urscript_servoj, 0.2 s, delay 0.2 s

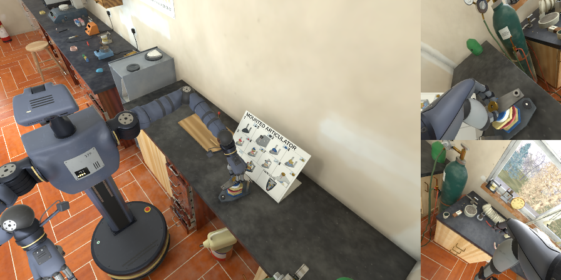R joints 92 53 -65 126 -109 99 -113, 472 -189 1170, 0 0 -100, 100 0 0, 96, tips 15 -12 123, 21 106 124, 4 106 125, -13 107 122, -28 104 102. L joints 74 95 -86 100 87 -41 3, 472 526 981, 0 0 -100, -100 5 -1, 16, tips 14 -30 124, 24 -61 125, 5 -62 125, -10 -43 56, -22 -42 51. Torso joints 732. Base. Camera 925 10 1973, -54 43 -73, 64 77 -1
servoj([1.6090, 0.9305, -1.1316, 2.1995, -1.8938, 1.7194, -1.9756]) # right
rq_move(0) # right
set_thumb([0.015, -0.012, 0.123]) # right
set_index([0.021, 0.106, 0.124]) # right
set_middle([0.004, 0.106, 0.125]) # right
set_ring([-0.013, 0.107, 0.122]) # right
set_little([-0.028, 0.104, 0.102]) # right
servoj([1.2994, 1.6527, -1.4982, 1.7431, 1.5256, -0.7225, 0.0570]) # left
rq_move(213) # left
set_thumb([0.014, -0.030, 0.124]) # left
set_index([0.024, -0.061, 0.125]) # left
set_middle([0.005, -0.062, 0.125]) # left
set_ring([-0.010, -0.043, 0.056]) # left
set_little([-0.022, -0.042, 0.051]) # left
set_torso([0.732])
set_base([0.000, 0.000, 0.0000])

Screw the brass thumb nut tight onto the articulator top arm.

servoj([1.6086, 0.9328, -1.1309, 2.2010, -1.8931, 1.7188, -1.9759]) # right
servoj([1.2946, 1.6606, -1.4827, 1.7838, 1.4034, -0.7492, 0.2484]) # left
rq_move(253) # left
set_thumb([0.019, -0.058, 0.113]) # left
set_index([0.021, -0.045, 0.119]) # left
set_middle([0.006, -0.052, 0.122]) # left
set_little([-0.021, -0.041, 0.051]) # left
set_base([0.000, 0.000, 0.0001])
